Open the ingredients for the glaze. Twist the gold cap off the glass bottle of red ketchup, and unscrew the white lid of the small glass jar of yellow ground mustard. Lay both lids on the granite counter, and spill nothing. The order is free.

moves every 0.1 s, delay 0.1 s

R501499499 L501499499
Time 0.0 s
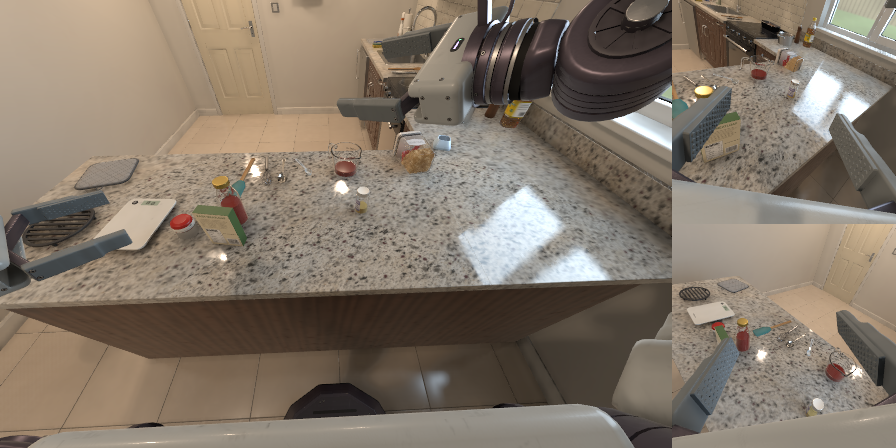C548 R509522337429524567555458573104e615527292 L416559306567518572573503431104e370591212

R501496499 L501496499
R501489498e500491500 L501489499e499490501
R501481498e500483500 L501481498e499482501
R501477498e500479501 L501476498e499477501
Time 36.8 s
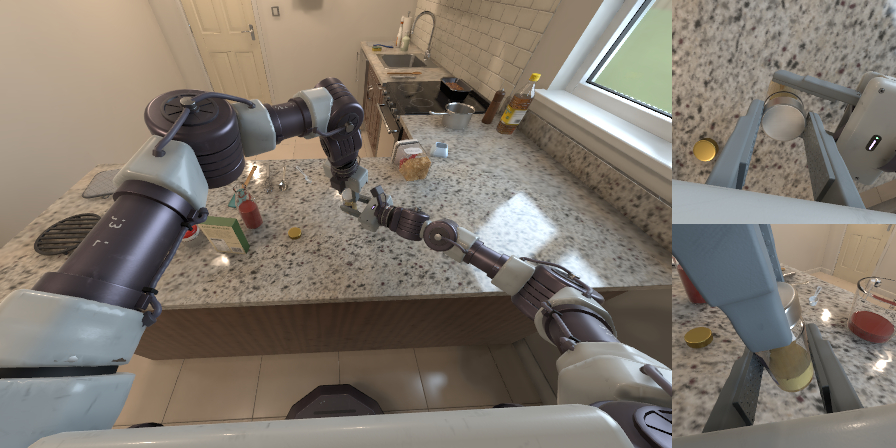C549 R505622382427522565557468576040e600599288 L509613376513594530586504449040e454536316

R501498502501508503500 L499499497492446483500e505501500
R501497501501508503500 L500499497492445483500e503501499
R501498501501508502500 L499499497492446483500e505501500
R500497501501509503500 L499499497492446483500e504502500
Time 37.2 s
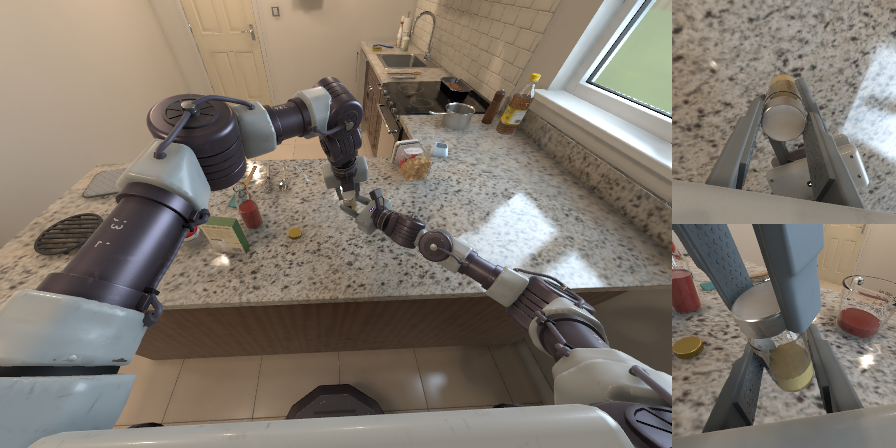C549 R506621382434519573566469568040e598604285 L509613376513594530596480521040e454536316

R500497501502509503500 L499499497493446483500e503501500
R499498501502509503500 L499499497493445483500e504501500
R500498501502508502500 L499499497493445483500e504501500
R500498500501508502500 L500499497492447483500e505502500
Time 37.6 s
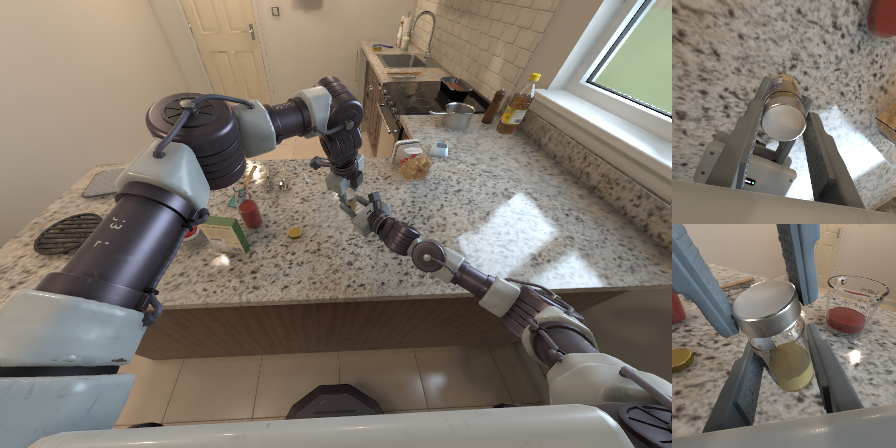C549 R507621383442515580575471559040e595609282 L509613376513594530548467581040e454536316

R500498500501508502500 L500499497492446482500e503500500
R499498500501508502500 L499499497492446482500e502500500
R499498500502508502500 L499498497493446483500e504501500
R499498500501508502500 L499498497493446483500e504501500
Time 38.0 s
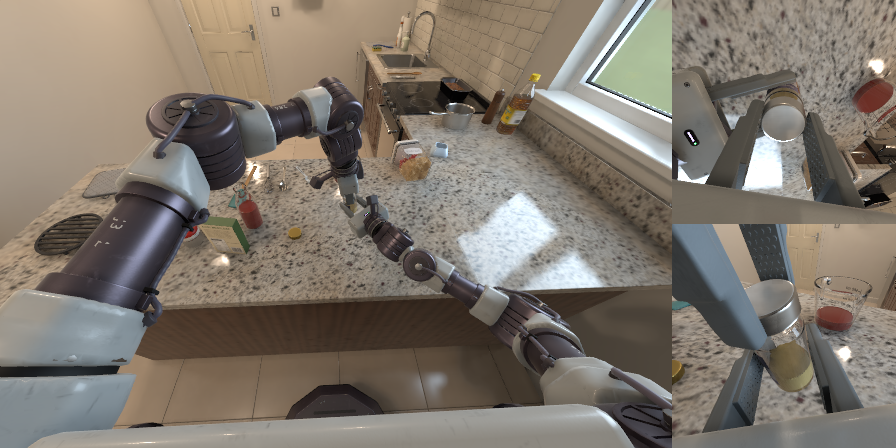C549 R507621383451512586582473550040e591613280 L509613375513595530473474593040e454536316

R500498500501509502500 L499497497492445482500e503500500
R500499500501508502500 L499497498493447483500e503501500
R500500500501507502500 L499497498494454485500
R500500499501506501500 L499497498495463488500e503500500
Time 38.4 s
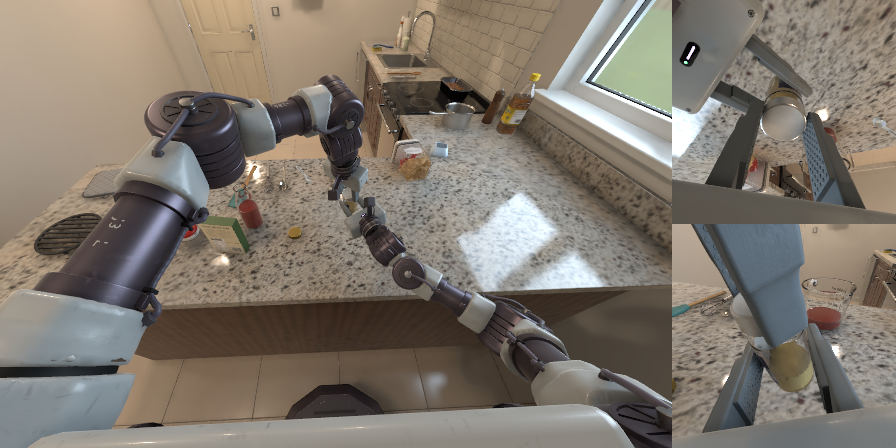C549 R508620384461509592588476540040e586618279 L509612375513595530414495551040e454536316

L498497498497478492500
hold
L499499498
L499499498500500500500
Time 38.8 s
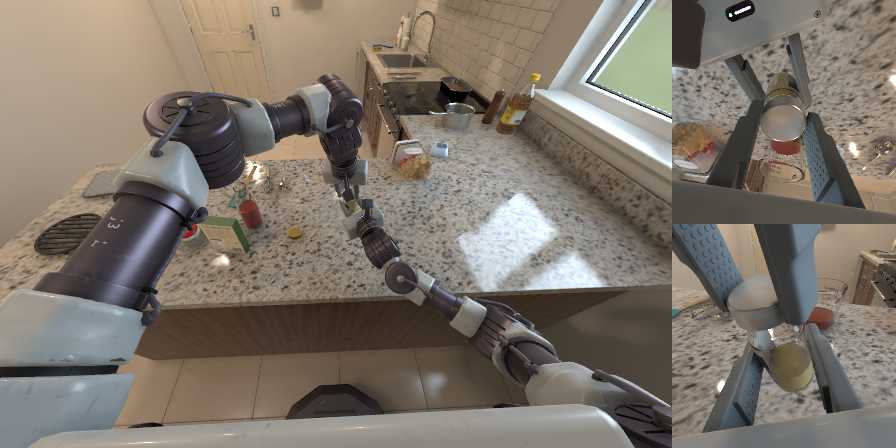C549 R508621384466508594591476535040e583620278 L509612375513595530402508518040e454536316

R499499499
hold
L499498498
L499495497
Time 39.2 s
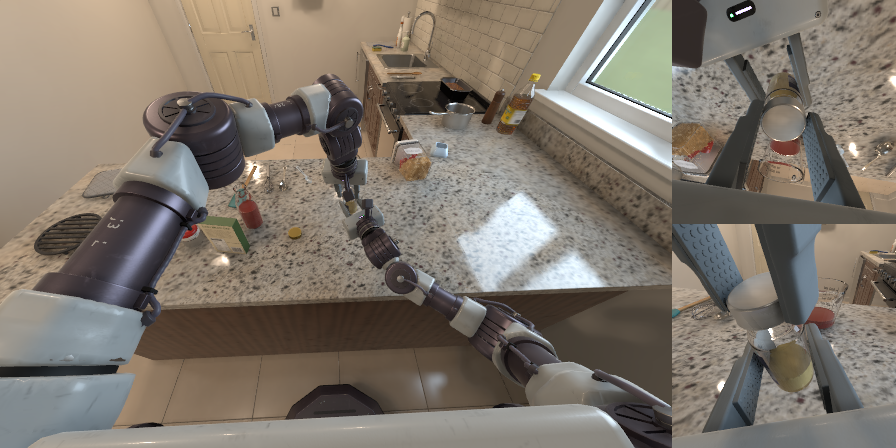C549 R508621384466508594590476535040e583620278 L509612375513595530402508518040e454536316

L498492496
R500499499500500501500 L496488494500501501500
R502502501498501502500 L492490493499503502500e499489498
R506507504495503503500 L489496493498507503500e499489498
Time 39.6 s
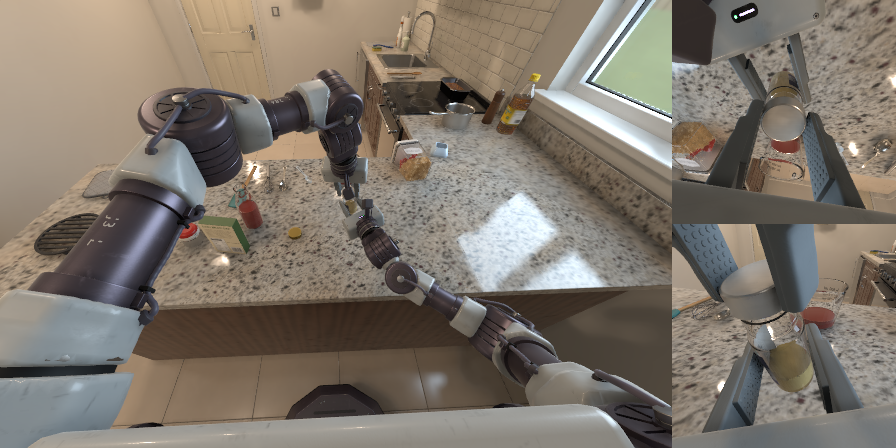C549 R508621384466508594591477535040e583620278 L509609374513595530402507519040e453534316

R511513508490504504500 L485507495496511504500e500495499
R515518511487505506500 L482518497495515505500e502504501
R518522513485506507500 L480525498495517506500e503510502
R517525512486506507500 L479528497495518507500e505513502
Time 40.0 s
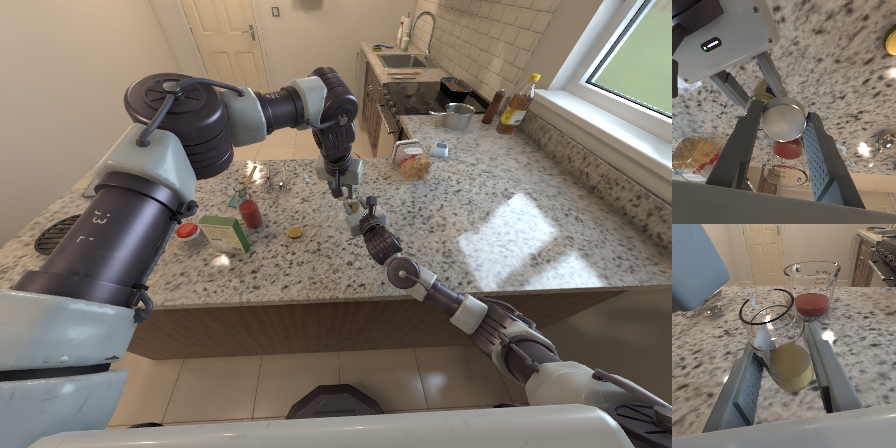C549 R512626388469517594593486533040e583619279 L504611373511596524405503532040e452531316

R514524509488504506500 L478528497495518507500e508514502
R509522505492503504500 L478529497494519507500
R505517502496501502523 L478528497494519506500
R501512500 L479528496494519505500
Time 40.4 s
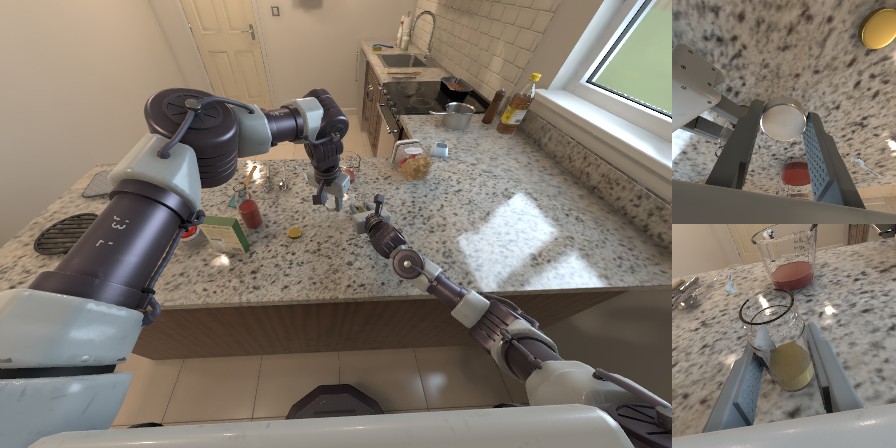C549 R518635391473530592596499528040e583619279 L496623372507599514416498555040e454536316

R500506499 L478528497494518504500
L479530497494518504500
L482530498495515504500
R500498497 L487531497497512503500
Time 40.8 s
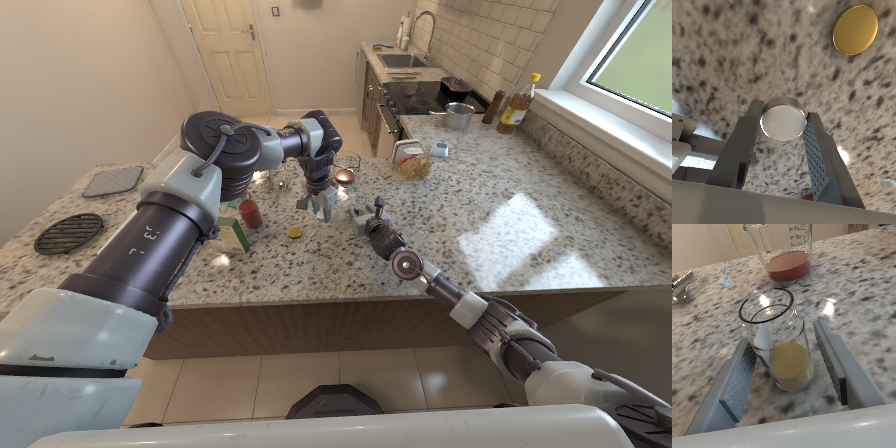C549 R519639392473531591596500528063e583619279 L488635372503600504433499574040e458544317

R501497493 L491528497498507502500
R503494485 L494524497
R506491475 L498517497500501501514
R509486465 L499510497
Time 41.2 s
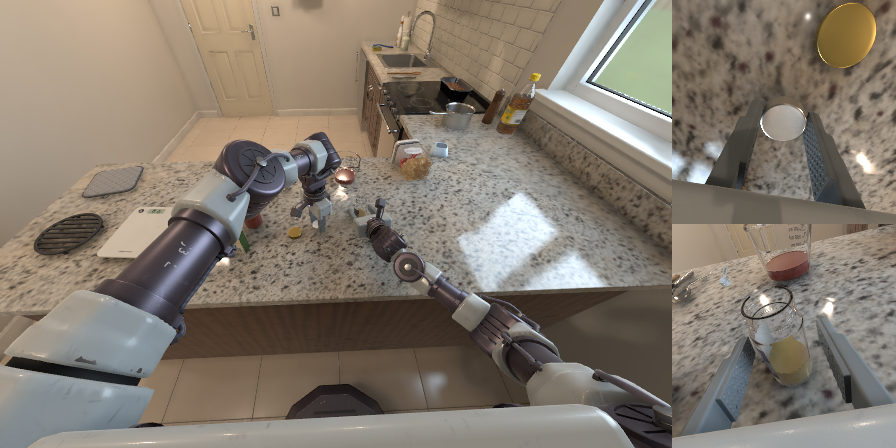C549 R519638389473531591596500528063e585619277 L484646372500600499442501582040e464553316

R513481461 L499504497501500500500
R516475461
R517473468 L498498497
R516473475 L498495497
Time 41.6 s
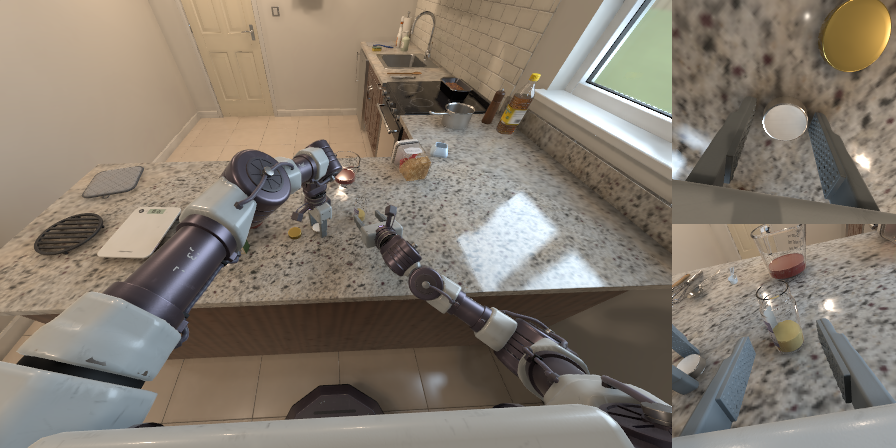C549 R524632376473531591596500528063e594619269 L484649372500600500442500582054e465556316

R512479484 L498488498
R506487491 L498479498
R502493496 L498469498501500500500
L497460499502500499500
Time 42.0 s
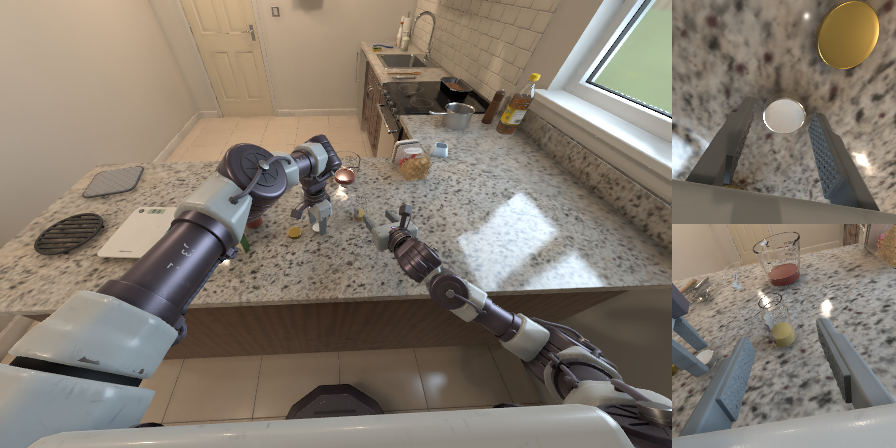C549 R530624368473531591596500528063e602615266 L484645372500600500442500582054e463553316

L494456501506500498500e473462501
L490455505510500497500e459459500
L488457508514500496500
L488460511516500495500
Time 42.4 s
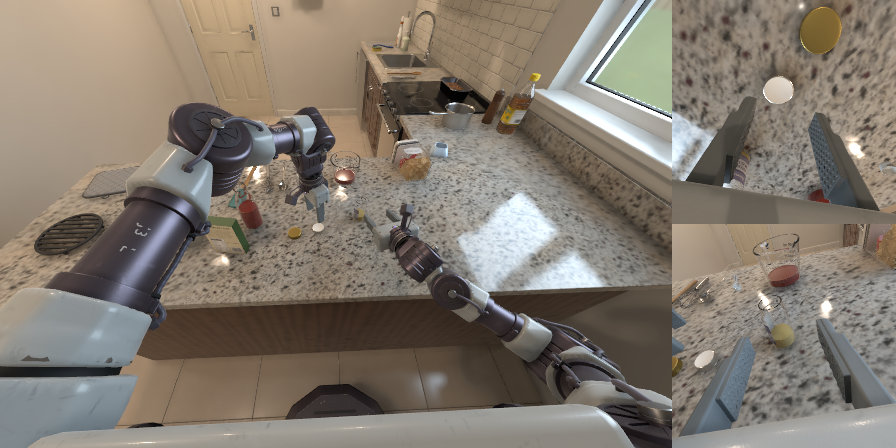C549 R530623368473531591596500528063e602615265 L482629374501600508442494582054e451538317

L490467511514500496500
L492474509511500497500
L495484505507500498500
hold
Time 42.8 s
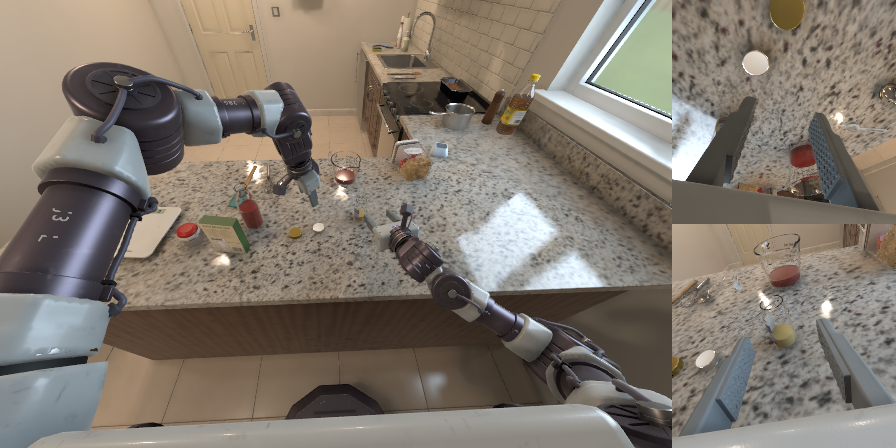C549 R530623368473531591596500528063e603615266 L479616379507596527442482579054e436528315

L499498499
hold
hold
hold
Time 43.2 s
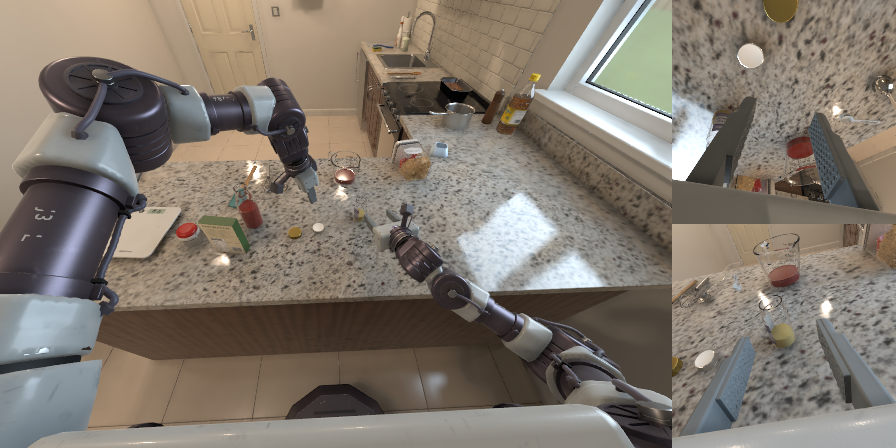C549 R530623368473531591596500528063e603615266 L478614379508595530442480579054e434527314

hold
hold
hold
hold
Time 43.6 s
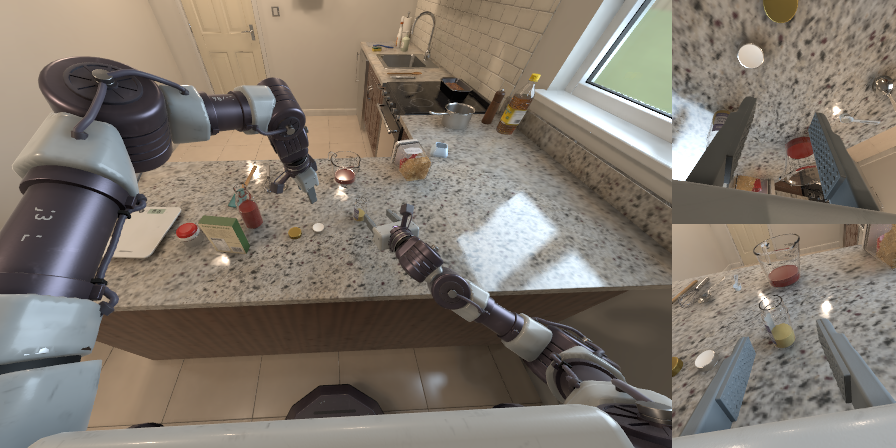C549 R530623368473531591596500528063e603615266 L478614379508595529441480579054e434527314

hold
hold
hold
hold
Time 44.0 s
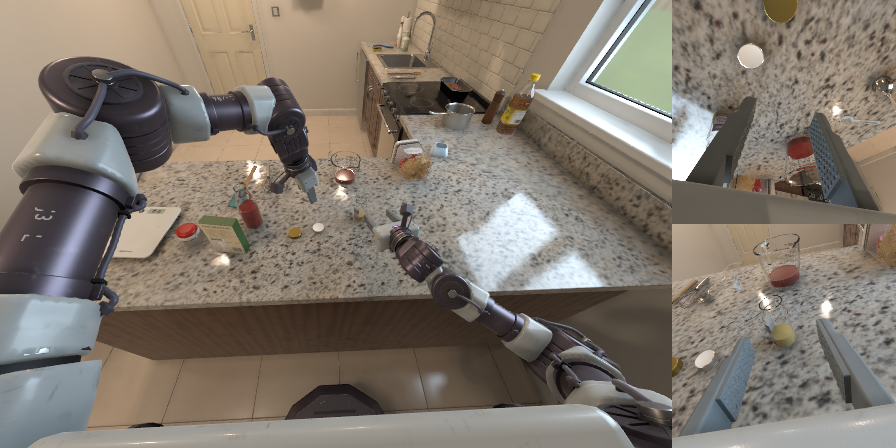C549 R530623368473531591596500528063e603615266 L478614379508595529441480579054e434527314

done
